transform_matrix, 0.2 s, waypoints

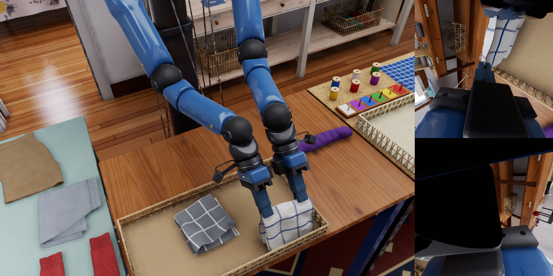R 738 -56 133, 64 3 -77, 77 1 64, 5. L 737 50 134, 64 0 -77, -77 0 -64, 4. Base. Camera 1134 -334 872, -68 24 -70, 39 92 -7
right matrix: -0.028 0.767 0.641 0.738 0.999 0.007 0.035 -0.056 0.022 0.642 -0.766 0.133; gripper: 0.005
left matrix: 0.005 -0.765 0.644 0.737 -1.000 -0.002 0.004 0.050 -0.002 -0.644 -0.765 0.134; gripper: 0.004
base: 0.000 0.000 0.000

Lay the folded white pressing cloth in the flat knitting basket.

right matrix: -0.028 0.766 0.642 0.728 0.999 0.007 0.035 -0.056 0.022 0.643 -0.766 0.130; gripper: 0.000
left matrix: 0.005 -0.765 0.644 0.728 -1.000 -0.002 0.005 0.050 -0.002 -0.644 -0.765 0.130; gripper: 0.000
